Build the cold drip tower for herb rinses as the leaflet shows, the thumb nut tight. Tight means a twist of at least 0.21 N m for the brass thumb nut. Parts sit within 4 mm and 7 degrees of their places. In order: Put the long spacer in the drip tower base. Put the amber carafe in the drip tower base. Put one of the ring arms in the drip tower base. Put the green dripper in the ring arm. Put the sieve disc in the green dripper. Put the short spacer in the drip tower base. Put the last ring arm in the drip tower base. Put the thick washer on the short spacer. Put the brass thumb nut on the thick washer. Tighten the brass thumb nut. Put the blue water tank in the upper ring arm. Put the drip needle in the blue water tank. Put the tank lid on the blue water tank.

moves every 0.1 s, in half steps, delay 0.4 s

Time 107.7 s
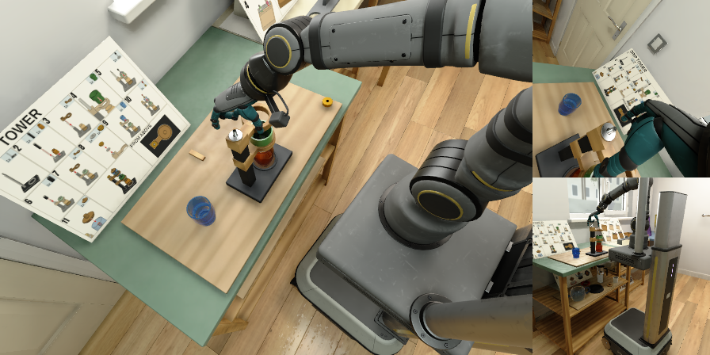C564 R480615338500600502401500517044t513500604i513578605m505536562e569543296

R591540611501520498500t500508500i500494500m500500499
R588552607501520498500t500501500i500499500m500499500
R587562601501520498500
R584576595500518500500m500500501
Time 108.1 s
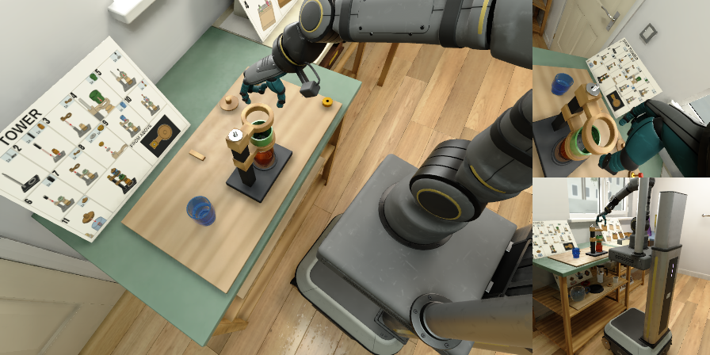C564 R494617355500600503403499523035t513507604i513571605m505537562e570543297

R580586588500516500500
R576598581498512499500
R574604575498508499500
R570612571498506499500
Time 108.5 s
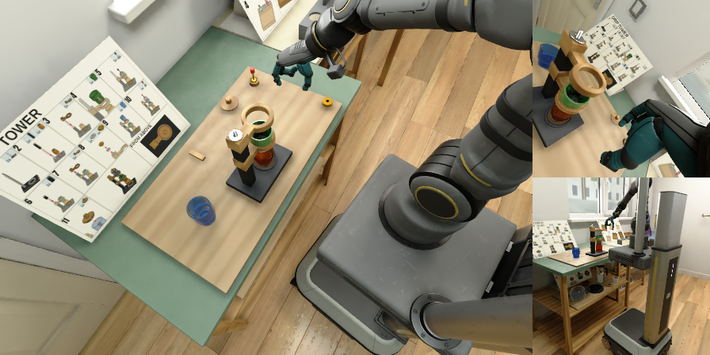C564 R509628373501600503406500534032t513509604i513570606m505536562e566543304

R566614566499506502500
R561610559
R556602551499504502500
R541584538
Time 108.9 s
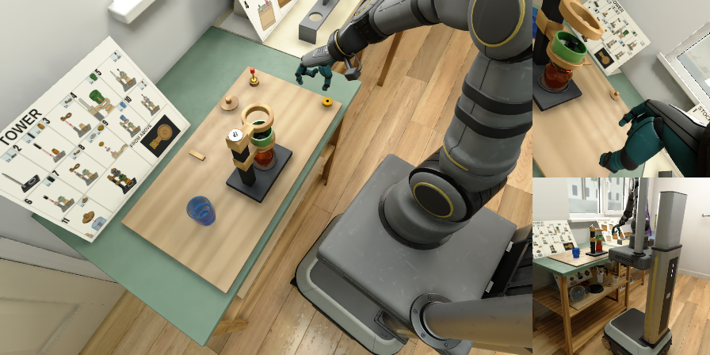C564 R522645386501600501408500539033t513508604i513570606m505537563e556547320

R524564523
R510538510
hold
hold
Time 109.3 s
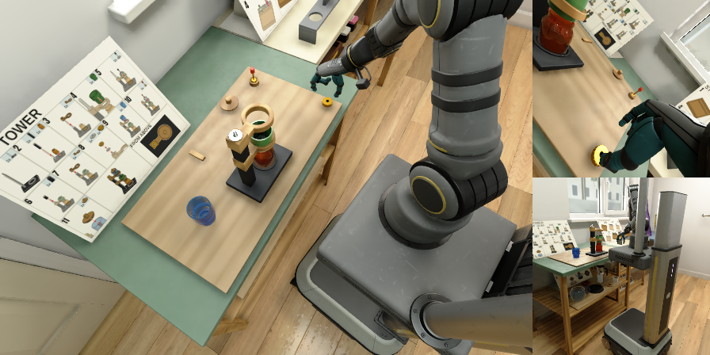C564 R532663395500600500409500542033t513508604i513570605m505537563e553556337

hold
hold
hold
R500510500
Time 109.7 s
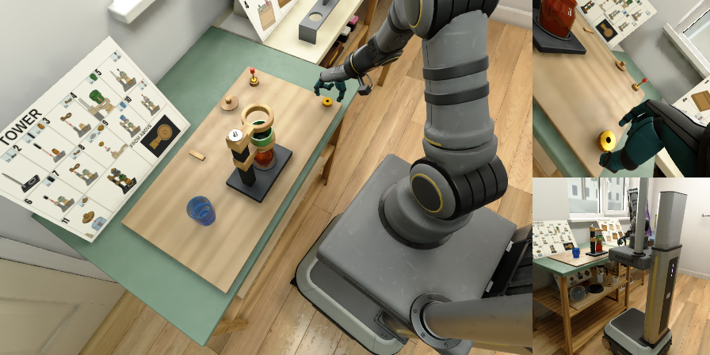C564 R533668396500600500409500542033t513508604i513570605m505537563e552559341

R500522500
R500528500
R500528500
R500518500
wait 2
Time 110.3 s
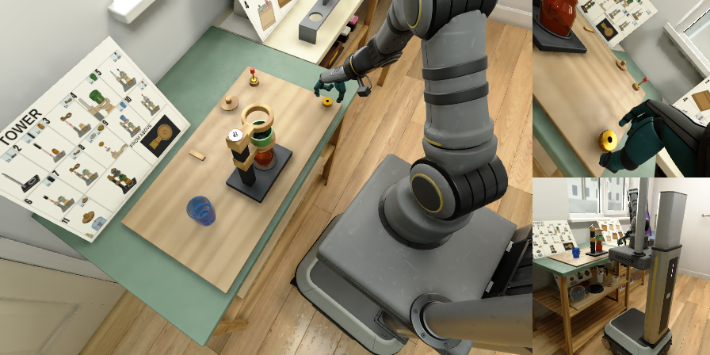C564 R533670396500600500409500542033t513508604i513570605m505537563e552561343

hold
Rt500504500i500498500
Rt500509500i500492500
Rt500513500i500488500
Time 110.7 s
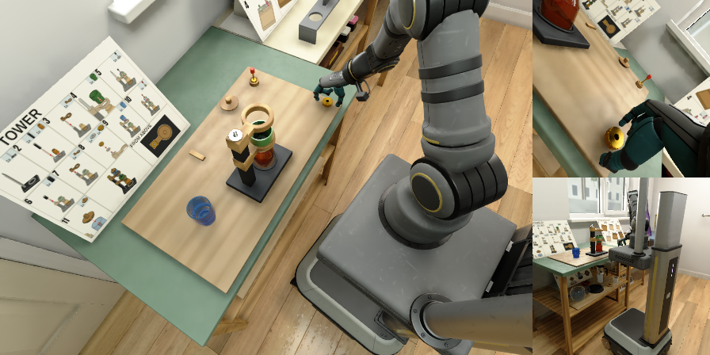C564 R533673396500600500409500542033t513508604i513570605m505537563e552562344

Rt500512500i500488500
Rt500510500i500489500
Rt500505500i500494500
Rt500501499i500496499
Rt501506498i501492497m500500498
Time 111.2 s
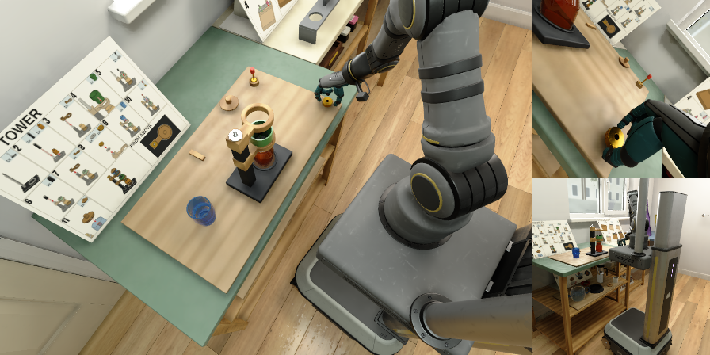C564 R533673396500600500409500542017t513518604i513560606m505537563e552562344

Rt501511497i502487496m500500497
Ri502489497
R499496502t501513497i501488497m500500497
R495478497500498500500m500500497
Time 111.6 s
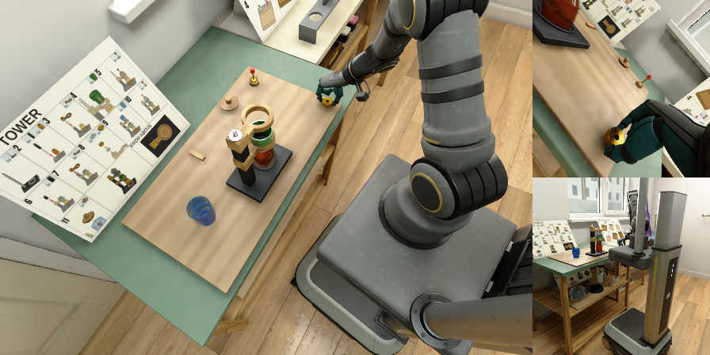C564 R533673396500600500409500542016t513519605i513557606m505537562e552562344

R487456490500494500500
R466434471500484500500m500500497
R440420451500474500500
R420410435500464500500
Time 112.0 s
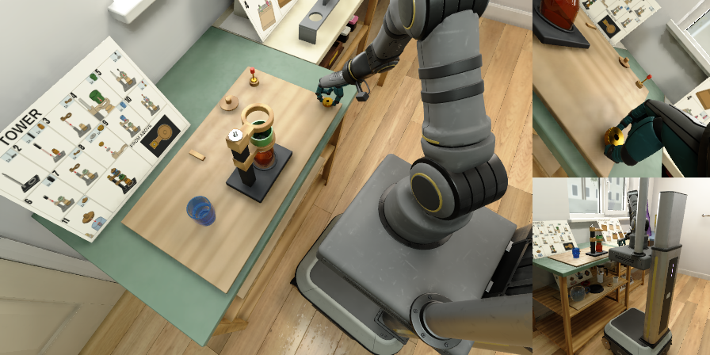C564 R533672396500600500409500541015t513520604i513557605m505537558e552561343

R410404427500458500500m500500498
R411398425498452499500
R418392427498450499500
R425386431498448499500t500512497m500501498
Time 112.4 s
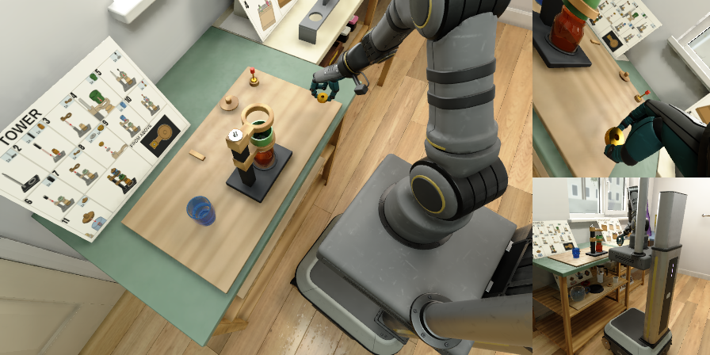C564 R524660389500600501404500529014t513520604i512557605m505537556e552554333

R431380432498446499500
R433380429498444499500
R432384421498440499500
R429398410498440499500
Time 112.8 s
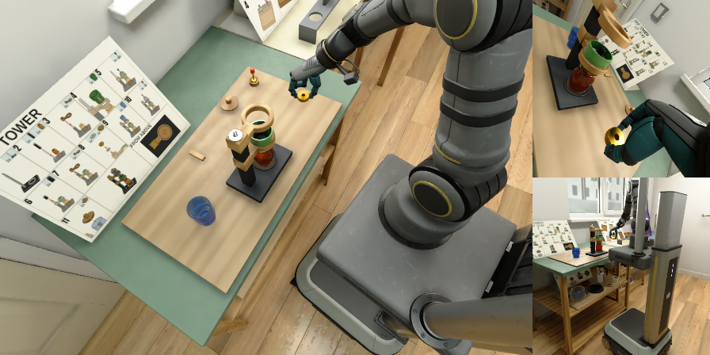C564 R510641377500600501400500501015t513520604i512557605m505537554e554547320

R424412400497440501500
R418428390497440501500
R417440385499440502500
R420452387500444500500
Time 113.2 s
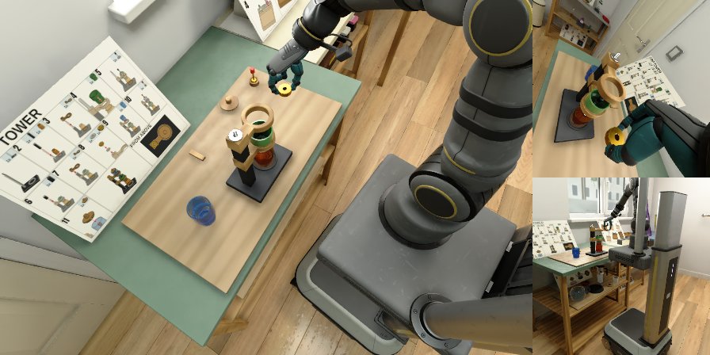C564 R498622364500600501405501468015t513520604i512557605m505538553e558545312

R428462393500450500500
R443480418498462499500
R462498446497474501500
R479506472497486501500
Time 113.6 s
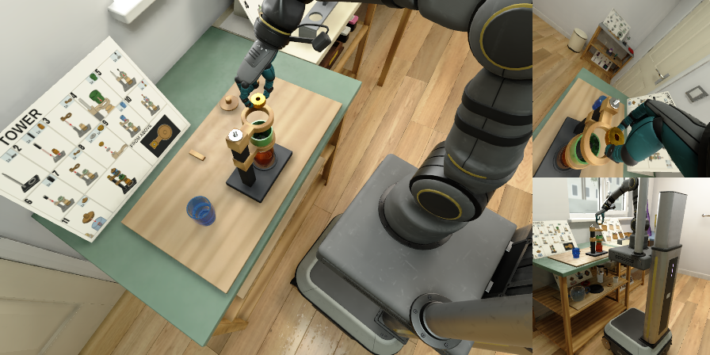C564 R484611344500600501422501437015t513520604i512557605m505538553e556544310

hold
hold
hold
hold
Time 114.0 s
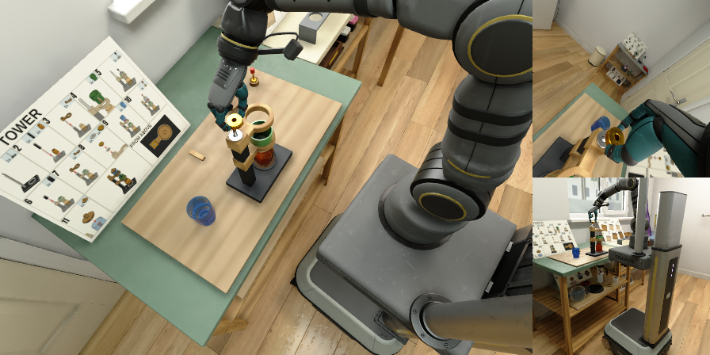C564 R476609333501600500435501424015t513520604i512557605m505538553e553545310

R502500501
R502504501502500504500
R502506501505500507500
R502510501505500507500
R502510501
R500514500
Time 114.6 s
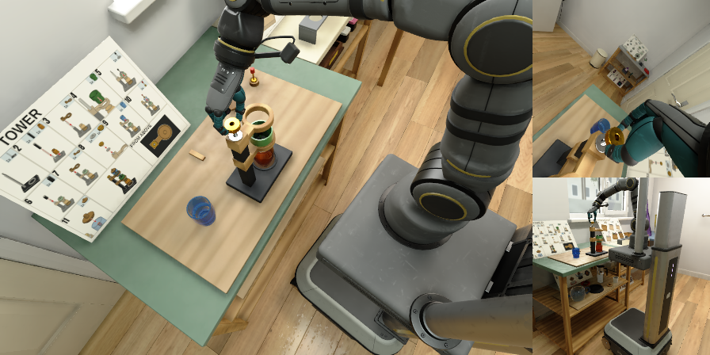C564 R476609332500600500436500423015t513520604i512557605m505538553e553545310

R500514500
R500514500
R501512503
R501508503
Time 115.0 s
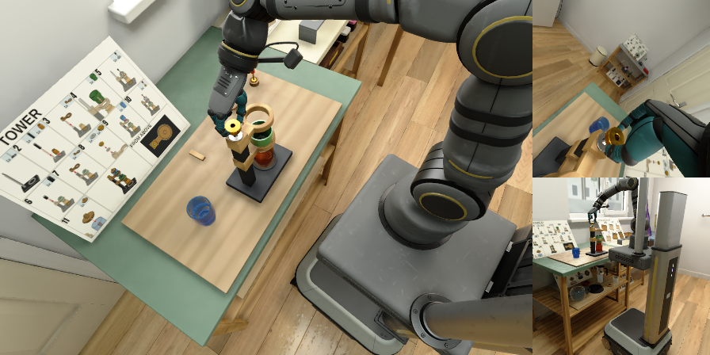C564 R476611332497600502436500423015t513520604i512557605m505538553e554545309

hold
hold
R499500502498512496500
R499500502495526493500
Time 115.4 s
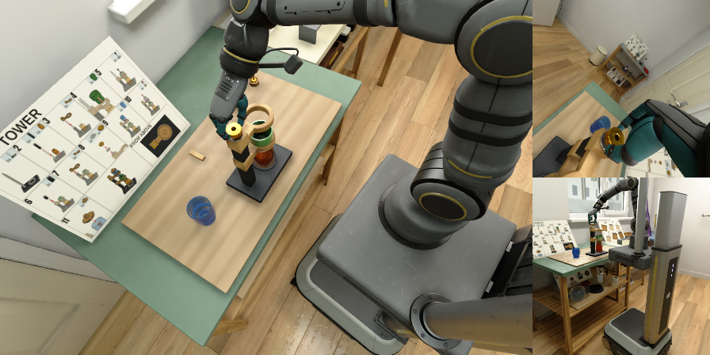C564 R476614332497600502436500423015t512520604i512557605m505538553e553545309

R499500502494548494500
R499502502497568498500
R499500502498594499500
R499500502500614500500
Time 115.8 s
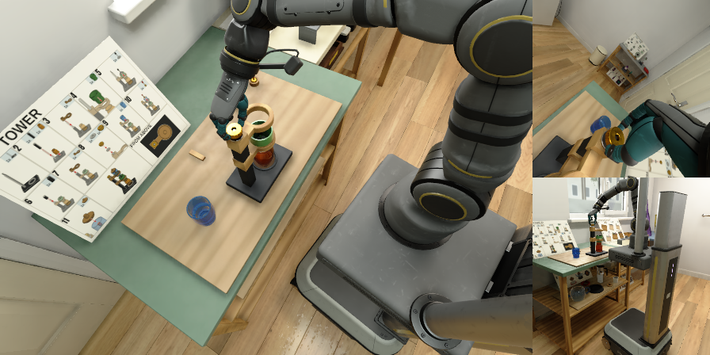C564 R476614332498600502433500426015t512520604i512557605m505538553e554545309

R501500503500622500500
R501500503502624501500
R501500503501620503500e526504432
R499500502501616503500
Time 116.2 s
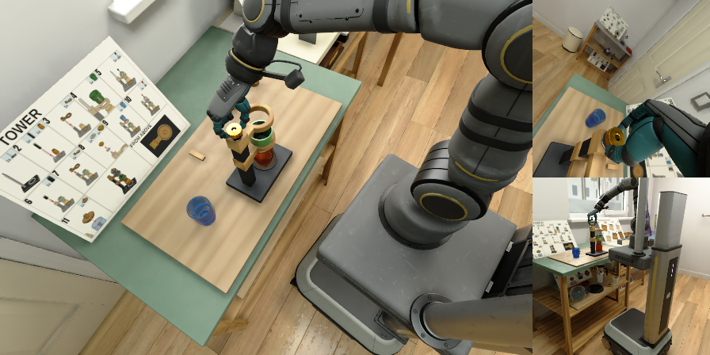C564 R476614332501600500408501461015t512520604i512557605m505538553e562543303

R499500502502616501500e476510421
R499500502502620501500
R501500503503626499500e439516437
R501500503503632499500e420522447
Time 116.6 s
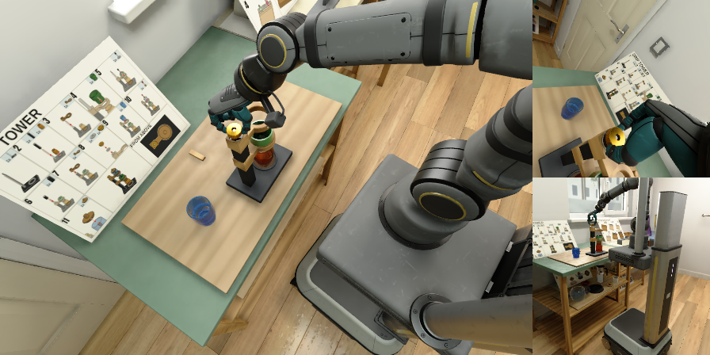C564 R476614332500600499405501531015t511520604i512557605m505538553e568543292

R501498505503634499500e400534444
R502500504502636501500
R501502503500636500500
R502502501498634499500
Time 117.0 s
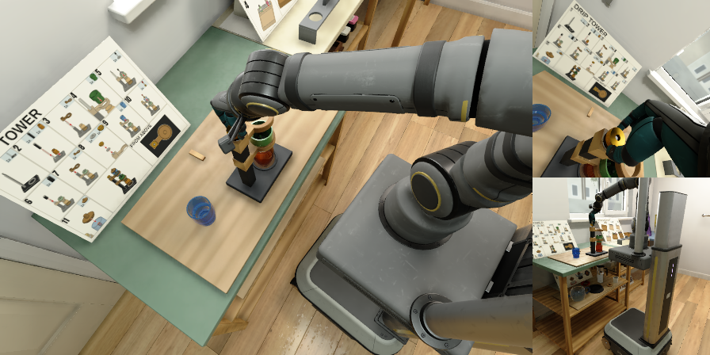C564 R476614333500600499448501586015t511520604i512557605m505538553e560546281

R502502501498634499500
R502502501498634499500e378572526
R500502500498618499500
R500502500498576499500
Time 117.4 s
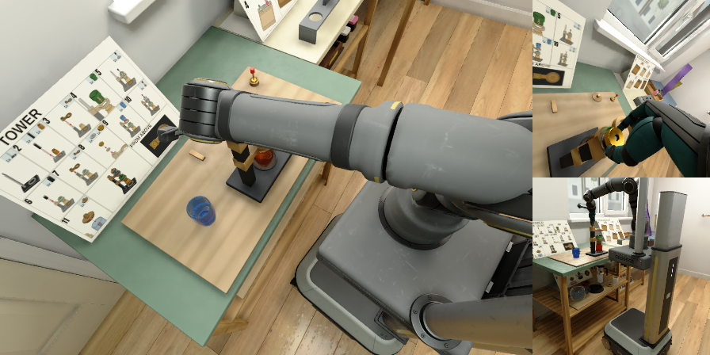C564 R476614333499600501526499597015t511520604i512557605m505538553e539556272

R500500500498536499500
hold
hold
hold
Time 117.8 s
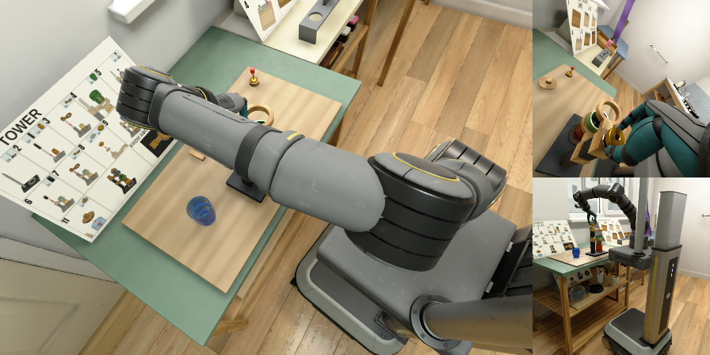C564 R477614333500600501585500553015t511520604i512557605m505538553e522566276

R501500503500500500500t503512498
hold
hold
hold
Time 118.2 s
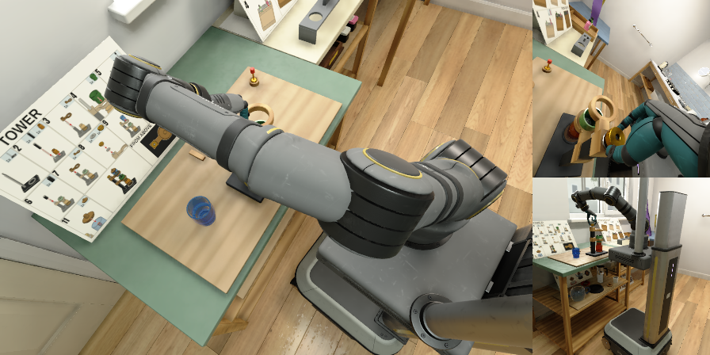C564 R477614333501600501589499545015t511520604i512557605m505538553e521567277

Rt503511498i502488497
R500500500497496501500t502505499i501494499
R498498499497492501500t500499500i500501500
R498498499497478501500
R500498500499460502500t500498500i500501500
R500498500499426502500t500498500i500501500
R502498501499396502500t500496500i500502500e592440473
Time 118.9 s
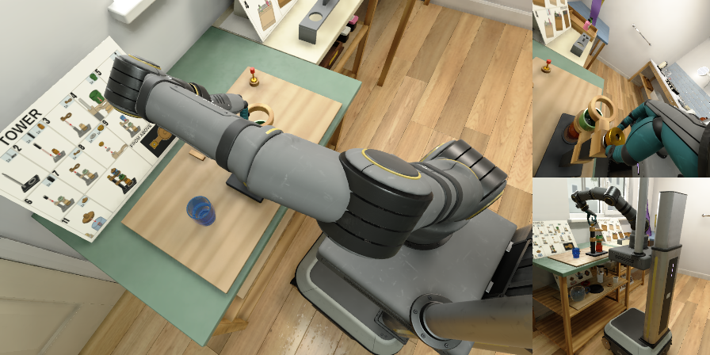C564 R477614333501600501589499545015t512520604i512557605m505538553e521567277

R501498503500374500500t500496500i500506499m500499504
R501498503502364501500t501497500i501506499m500498506
R501498503502364501500i500504500m500499507e638420545
R500500500500364500500i500501500m500500505
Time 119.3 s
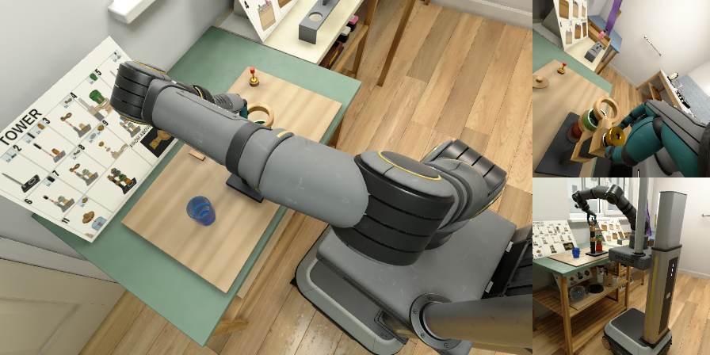C564 R476614333500600500573500569019t511518604i512560606m505538553e529562273

R500506500501364498500m500500504e617452566
R500510500499364497500i500499500m500500503
R500506500500372500500
R499502502500380500500
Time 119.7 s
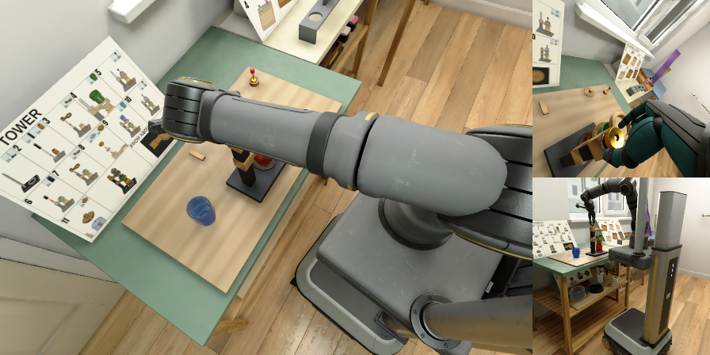C564 R476613333499600500503500600024t512515604i513566605m505536559e552548278

R500498504501388503500
R500500504501390503500
R500498504501390503500
R500500504502382501500
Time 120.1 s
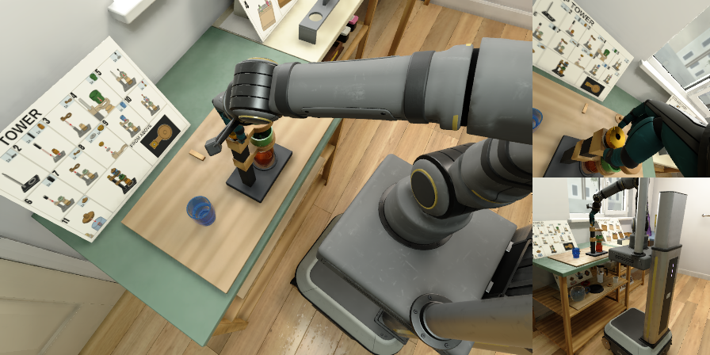C564 R476614332501600499431501573024t512514604i512565605m505536562e566544287

R498498503502372501500
R498498503499364502500
R498496503498360503500
R500496504496360502500
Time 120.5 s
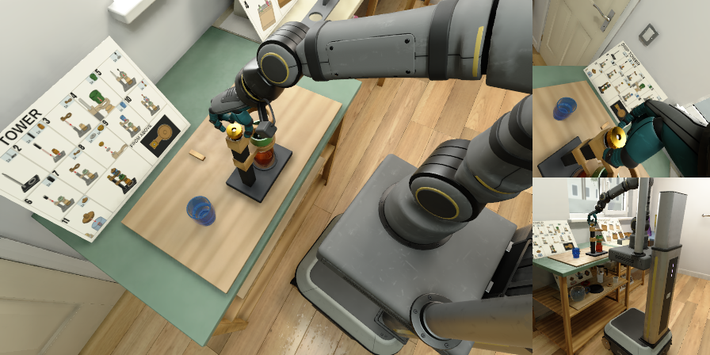C564 R477614332501600500401501516024t512514604i512565605m505536562e567543297

R501498503499360502500
R501500503500360500500
R502500501498362499500
R502500504498362499500
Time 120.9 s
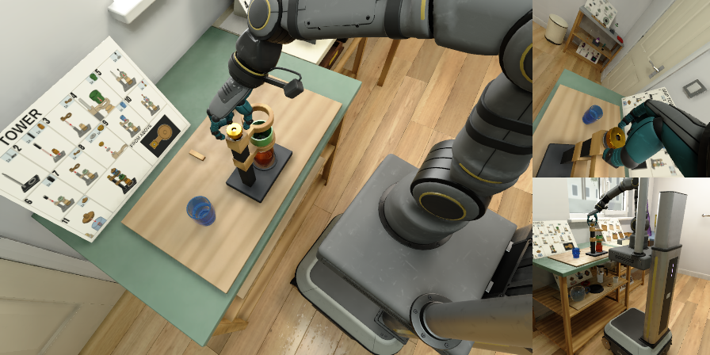C564 R476614332500600501419501441024t512514604i512565605m505536562e554545309

R502500504498362499500
R502498504500362500500
R501498503501368498500
R502498501501404498500
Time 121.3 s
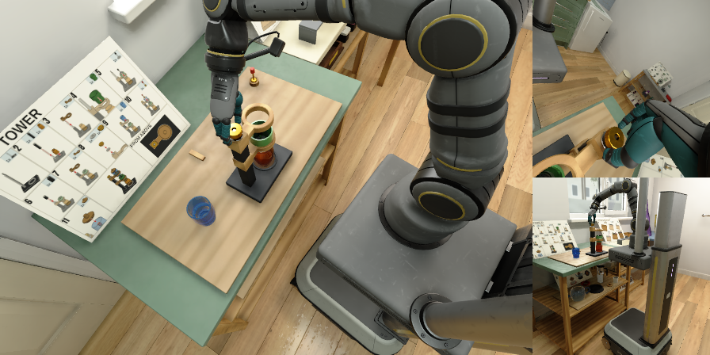C564 R476614332499600500489500401024t512514604i512565605m505536562e539552319

R502498501501448498500
R502498501
hold
hold
